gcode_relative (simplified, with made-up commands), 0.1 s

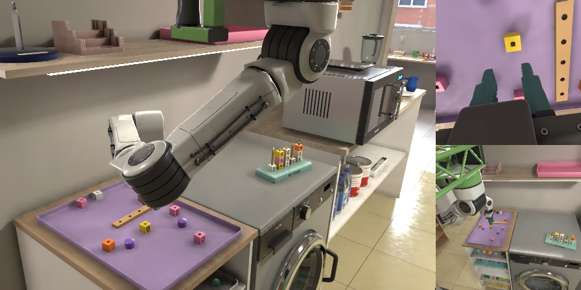R 670 111 92, 0 0 -100, 99 11 0, 33. Base. Camera -82 704 624, 62 -70 -35, -74 -67 3

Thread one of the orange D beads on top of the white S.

G91 G1 X1.5 Y24.3 Z-2.3 A-0.1 B0.0 C0.6 S33.4
